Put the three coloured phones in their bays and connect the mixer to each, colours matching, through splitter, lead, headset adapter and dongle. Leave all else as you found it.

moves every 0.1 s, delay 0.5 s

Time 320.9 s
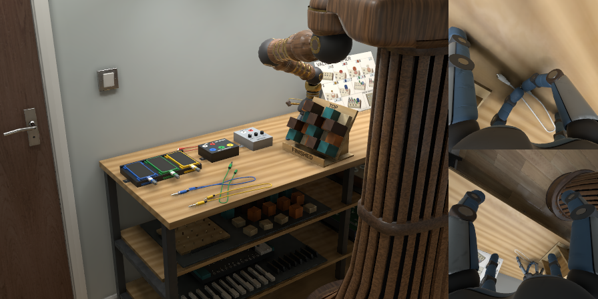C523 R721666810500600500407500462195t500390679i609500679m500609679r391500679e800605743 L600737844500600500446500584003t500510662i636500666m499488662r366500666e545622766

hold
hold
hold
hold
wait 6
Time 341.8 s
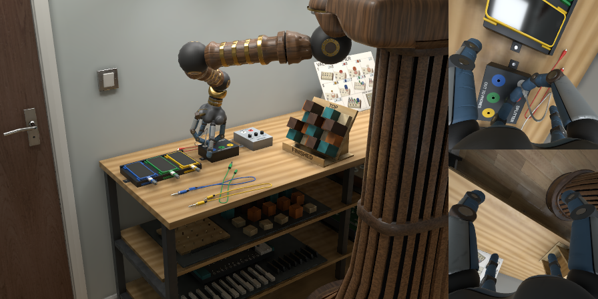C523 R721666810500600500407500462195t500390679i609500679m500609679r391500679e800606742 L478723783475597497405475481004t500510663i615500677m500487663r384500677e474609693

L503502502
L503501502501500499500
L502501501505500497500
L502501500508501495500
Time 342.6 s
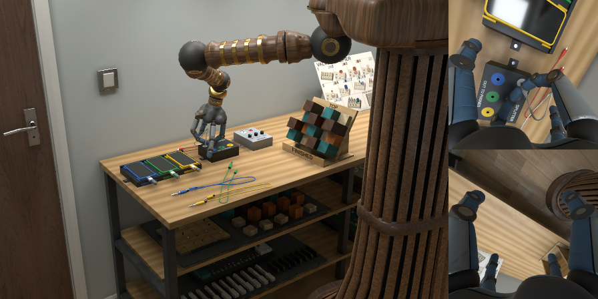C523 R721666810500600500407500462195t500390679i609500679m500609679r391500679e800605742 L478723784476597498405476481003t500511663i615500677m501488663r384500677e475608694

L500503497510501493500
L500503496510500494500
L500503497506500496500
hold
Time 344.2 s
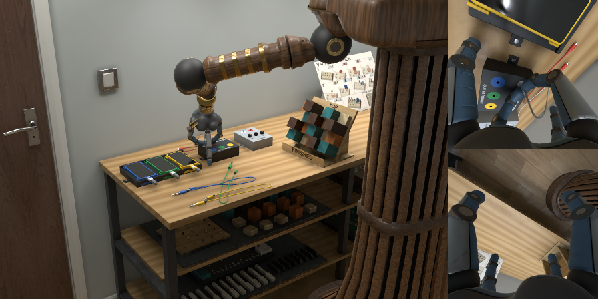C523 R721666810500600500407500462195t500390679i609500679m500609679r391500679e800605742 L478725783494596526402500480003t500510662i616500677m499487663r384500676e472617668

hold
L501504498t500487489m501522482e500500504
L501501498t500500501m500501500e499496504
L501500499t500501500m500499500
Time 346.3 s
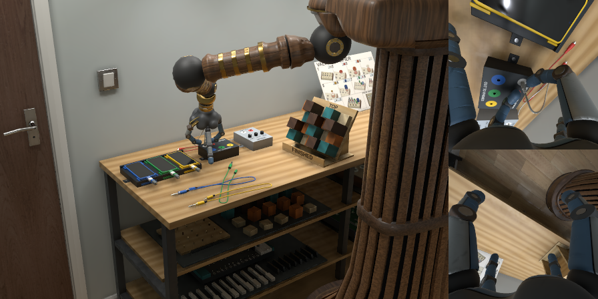C523 R721666810500600500407500462195t500390679i609500679m500609679r391500679e800605742 L478721783495597525402500480024t500522663i646500658m499478663r354500658e472615668

L515484520493475494500
L517490523493471494500e505500543
L517493523494470494500e506500540
L515496522496469495500e507503536
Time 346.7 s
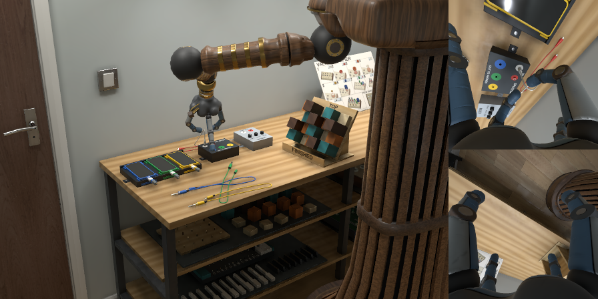C523 R721666810500600500407500462195t500390679i609500679m500609679r391500679e800606742 L479707784495597524403501475024t500522663i645500658m499478663r354500658e470607667

L513499521497468496500e508506532
L513501521497468496500e510510533
L512502521498468497500e510509530
L512502521498468498500e511507531
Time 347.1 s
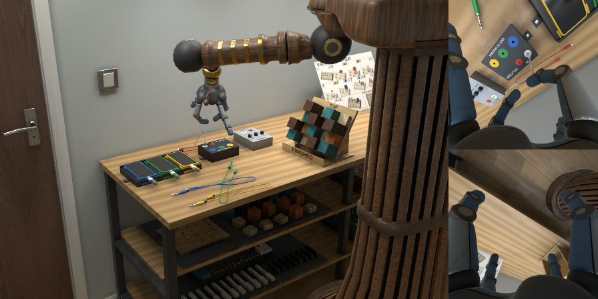C523 R721666811500600500407500462195t500390679i609500679m500609679r391500679e800605743 L485701792497599512421505439024t500522663i645500658m499478663r354500658e471605681

L512502521498468499500e512507530
L512503522498467499500e513507529
L512505522498467499500e515509531
L511510523499468499500e516512529
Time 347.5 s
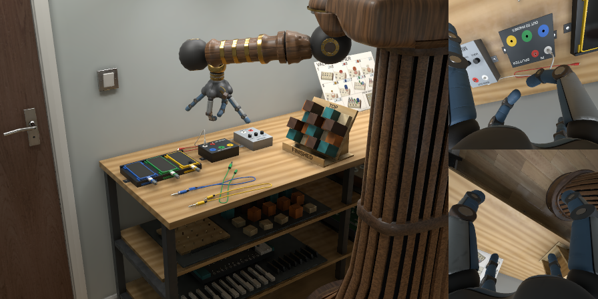C523 R721666810500600500407500462195t500390679i609500679m500609679r391500679e800605742 L492701802499600506460505408024t500522663i645500658m499478663r354500658e475607696

L510515524500469499500e517514528
L509519523500470500500e518514526
L508522520501474501500
L505523514501482501500
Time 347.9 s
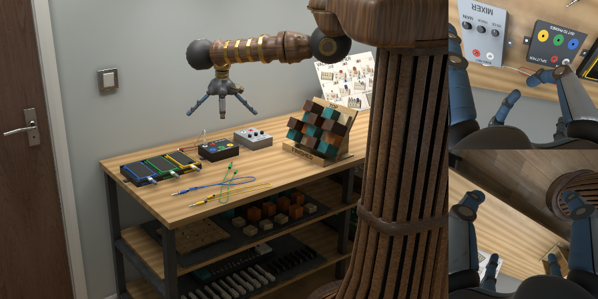C523 R721666810500600500407500462195t500390679i609500679m500609679r391500679e800605742 L497703812499600501511501401024t500522663i645500658m499478663r354500658e480610708

L502521508501489500500
L501516503501495500500
L500510499
L500505498
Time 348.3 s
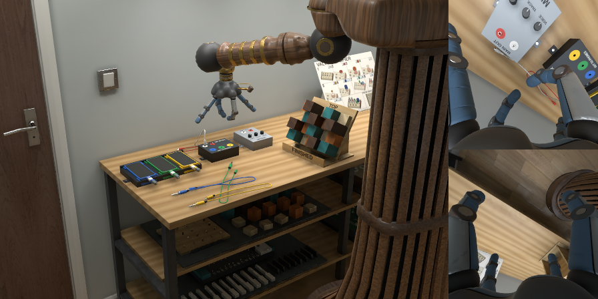C523 R721666811500600500407500462195t500390679i609500679m500609679r391500679e800605742 L502710823500600499555499417024t500522663i645500658m499478663r354500658e487615721

hold
L499499499
hold
hold
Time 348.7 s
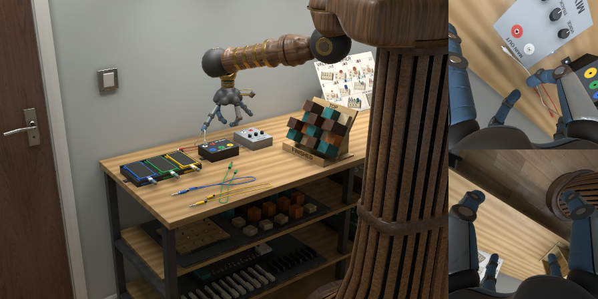C523 R721666811500600500407500462195t500390679i609500679m500609679r391500679e800605742 L503719827500600499567499426024t500522663i645500658m499478663r354500658e492621726

hold
hold
L499499498
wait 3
L497504495m501501500
L495509491t500493495i499500501m501510493r503500502
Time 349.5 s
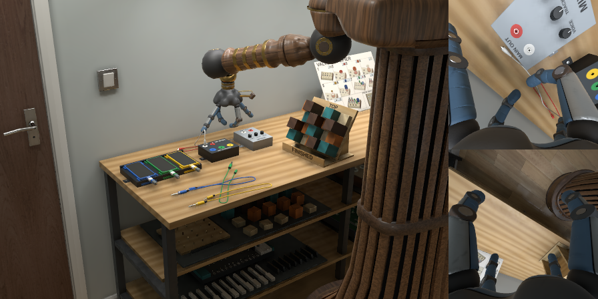C523 R721666810500600500407500462195t500390679i609500679m500609679r391500679e800605742 L503720827500600500567500425024t500522663i645500658m499478663r354500658e493622726

L493512489t500498500i501500499m500502500r500500499e498504494
L493513489t500495497i499500500m500508495r501500501
L494514491t500488492i497500503m500518487r504500504
L496515493t500499500i501500499m500501500r499500500
L498516495t500494497i501500499m500509495r504500503
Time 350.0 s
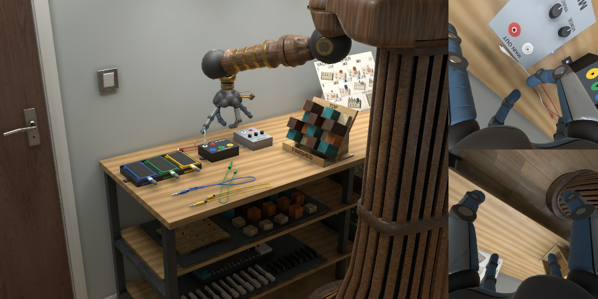C523 R721666811500600500407500462195t500390679i609500679m500609679r391500679e800605742 L502721825500600500567500425024t500522663i645500658m500479663r354500658e492622725

L499516498t500507506i504500496m500489509r497500497
L500516499
L500515499m500490507
L500510499
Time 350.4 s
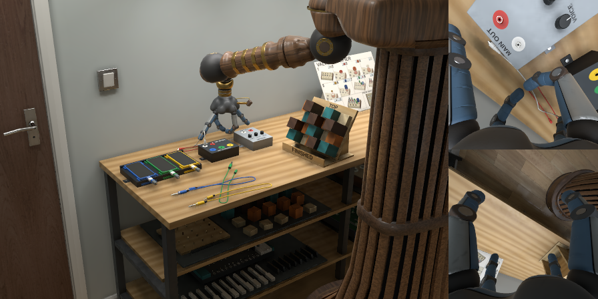C523 R721666810500600500407500462195t500390679i609500679m500609679r391500679e800606742 L499727822500600500567500425000t500511657i641500662m500493654r357500660e491625722

L500505499e503501504
hold
hold
hold
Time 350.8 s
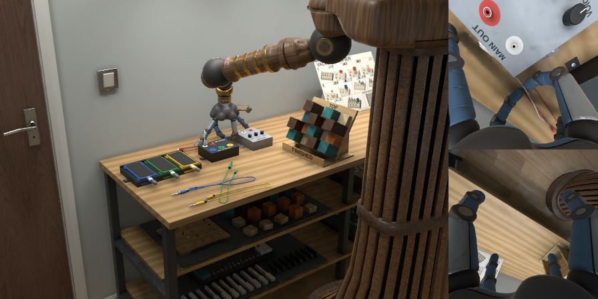C523 R721666811500600500407500462195t500390679i609500679m500609679r391500679e800606742 L499735821500600500567500426012t500517662i645500658m500485661r355500658e493629722

hold
hold
hold
hold
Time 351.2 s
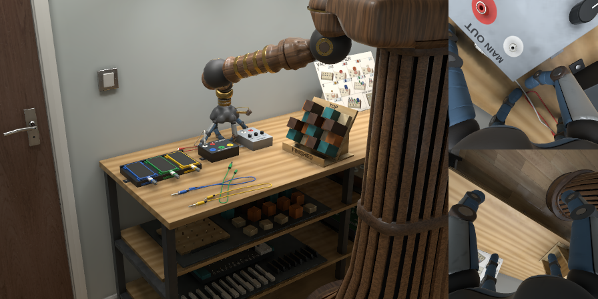C523 R721666810500600500407500462195t500390679i609500679m500609679r391500679e800606742 L499737821500600500567500425016t500518662i646500657m500483662r355500658e494630723

L500500499
Lt500496501m500504501
L500501498
Lt500495500m500505500
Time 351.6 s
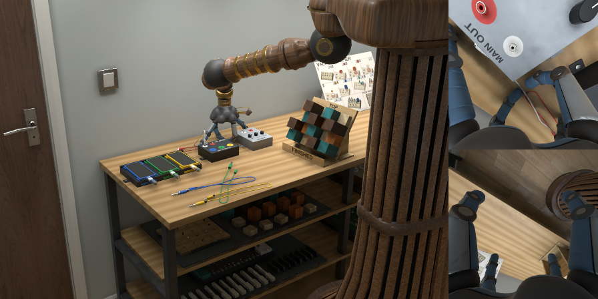C523 R721666810500600500407500462195t500390679i609500679m500609679r391500679e800606742 L499737821500600500567500425016t500518662i646500657m500483662r355500658e494630723

Lt500495500m500505500
L500501499t500495500m500505500
Lt500496500m500504500
Lt500496500m500504500
Lt500496500m500505501
Lt500495500m500506501
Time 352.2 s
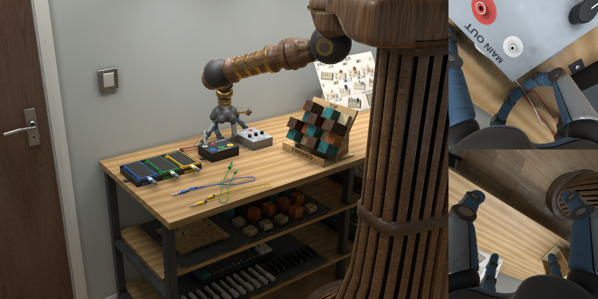C523 R721666810500600500407500462195t500390679i609500679m500609679r391500679e800606742 L499737821500600500567500425008t500514663i646500657m500487663r355500658e494630723

Lt500499499m500502499
L500502498t500496497i496500504m500505496r504500504
L500502498i494500506r507500506
Li492500506r508500506
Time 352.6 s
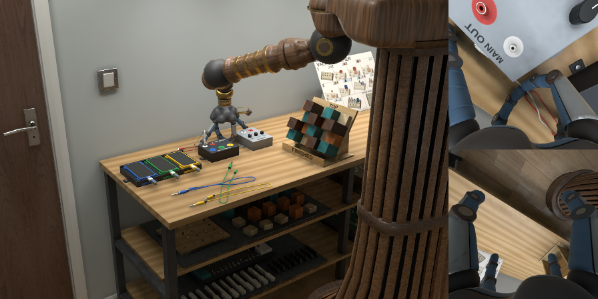C523 R721666810500600500407500462195t500390679i609500679m500609679r391500679e800606742 L499737821500600500567500425000t500509663i646500657m500491663r355500658e494630723

Li495500504r505500504
L500500498r505500504
Li501500499r506500504
Lr505500503
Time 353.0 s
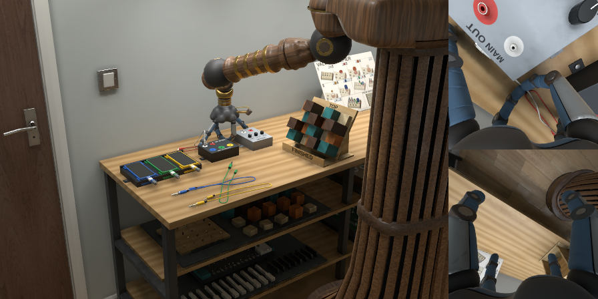C523 R721666810500600500407500462195t500390679i609500679m500609679r391500679e800606742 L499737821500600500567500425000t500508664i646500658m500492664r355500658e494630723

L500501499
Lr504500503
hold
hold
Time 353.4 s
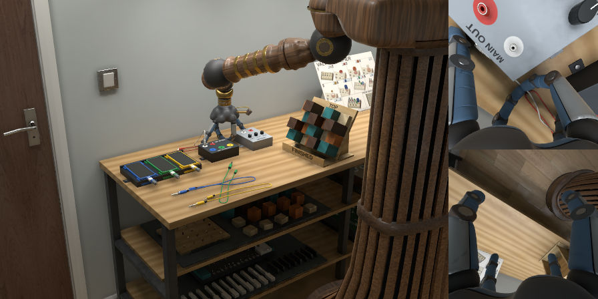C523 R721666810500600500407500462195t500390679i609500679m500609679r391500679e800606742 L499737821500600500567500425000t500508664i637500665m500492664r362500664e494630722

L499500498
L499498499
L498494500500501500500
L496490502500503500500
L493487505501506500500
L490486508501508500500
L491489507500507500500
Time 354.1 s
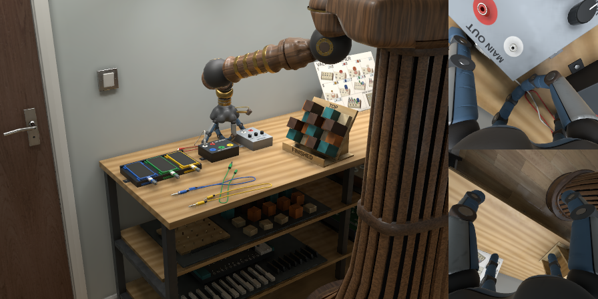C523 R721666810500600500407500462195t500390679i609500679m500609679r391500679e800606742 L499736821500600500567500425000t500508664i636500666m500492664r365500666e494630722

L493493505500505500500
hold
hold
L500499499500500500500
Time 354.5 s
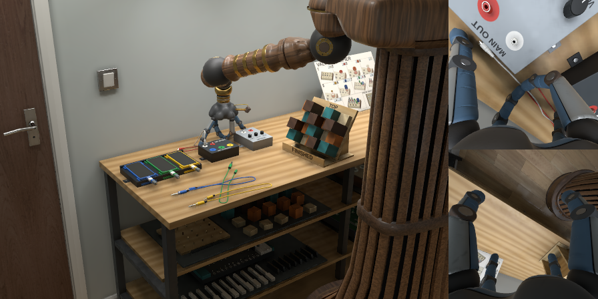C523 R721666811500600500407500462195t500390679i609500679m500609679r391500679e800606742 L497733822500600500563500422000t500508664i634500668m500492664r368500668e493628723

hold
hold
hold
hold
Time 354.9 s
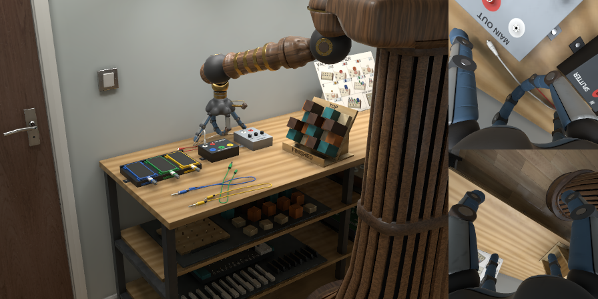C523 R721666811500600500407500462195t500390679i609500679m500609679r391500679e800606742 L494730825500600500557500417000t500508664i634500668m500492664r368500668e494627725

L494498498500504500500
L488497496500507500500
L480497492500506500500e498497498
L474497488500505500500e495496494
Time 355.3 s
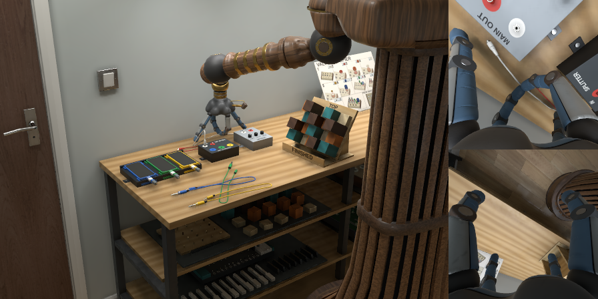C523 R721666810500600500407500462195t500390679i609500679m500609679r391500679e800606742 L494730825500600500556500417000t500508664i634500668m500492664r368500668e494627725

L472498483e493499489
L474501480e492501486
L478503480e493502487
L483505482500499500500e495503489
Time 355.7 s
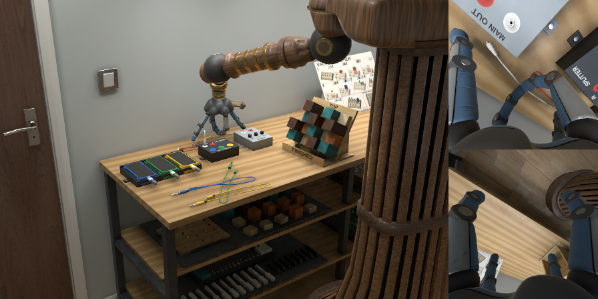C523 R721666811500600500407500462195t500390679i609500679m500609679r391500679e800606742 L492729825500600500552500414000t500508664i634500668m500492664r368500668e494626725

L489505488e499504494
L494504493e501503499
hold
hold
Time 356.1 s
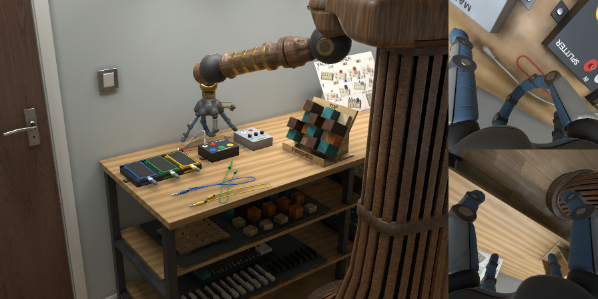C523 R721666810500600500407500462195t500390679i609500679m500609679r391500679e800606742 L480729819500600500548500412000t500508664i634500668m500492664r368500668e490625719

hold
hold
Li505500496
Lt500500498m500501497r497500498
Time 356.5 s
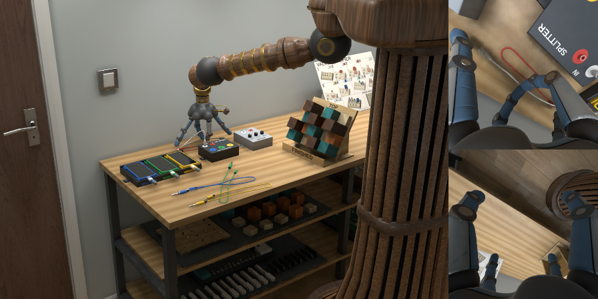C523 R721666810500600500407500462195t500390679i609500679m500609679r391500679e800605742 L475731813500600500549500413000t500508664i634500668m500492664r368500668e488626715

Lt500508499i508500493m500493499r490500493
Lt500513499i507500494m500488499r487500490
Lt500512500m500488500r489500491
hold
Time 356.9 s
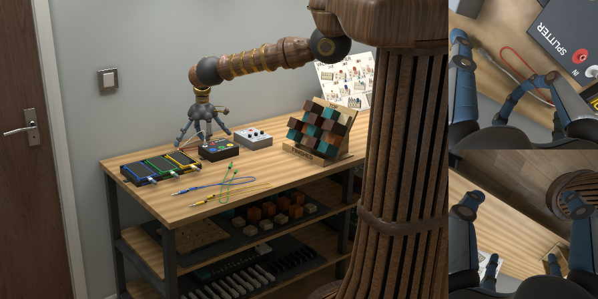C523 R721666810500600500407500462195t500390679i609500679m500609679r391500679e800605742 L475731813500600500549500413000t500508664i634500668m500492664r368500668e488626715

Li505500496
Lr499500499
Li506500495
hold
